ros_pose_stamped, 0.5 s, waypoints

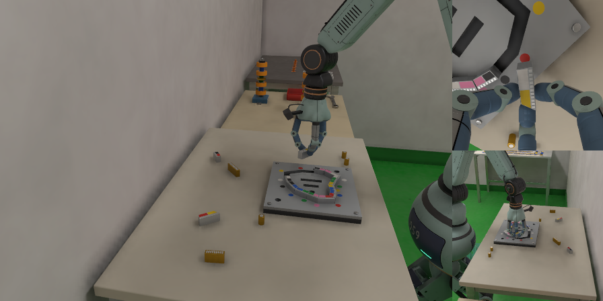R 289 -209 71, 2 2 -100, -3 -100 -2, 13, tips 0 -16 145, 13 7 146, -12 6 145. Base. Camera 574 731 484, -5 -91 -40, -100 5 0
pose: {position: {x: 0.2887, y: -0.2093, z: 0.0711}, orientation: {x: -1.000, y: 0.016, z: -0.010, w: 0.009}}
gripper: {position: 0.0131}
thumb: {thumb_x: 0.0000, thumb_y: -0.0157, thumb_z: 0.1455}
index: {index_x: 0.0126, index_y: 0.0073, index_z: 0.1460}
middle: {middle_x: -0.0118, middle_y: 0.0063, middle_z: 0.1454}
base: {forward: 0.0000, left: 0.0000, turn_left: 0.000}

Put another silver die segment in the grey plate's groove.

pose: {position: {x: 0.3549, y: -0.1612, z: 0.0633}, orientation: {x: -0.942, y: -0.335, z: -0.013, w: 0.024}}
gripper: {position: 0.0000}
thumb: {thumb_x: 0.0000, thumb_y: -0.0076, thumb_z: 0.1415}
index: {index_x: -0.0003, index_y: -0.0012, index_z: 0.1385}
middle: {middle_x: -0.0021, middle_y: 0.0015, middle_z: 0.1405}
base: {forward: -0.0002, left: 0.0000, turn_left: 0.000}
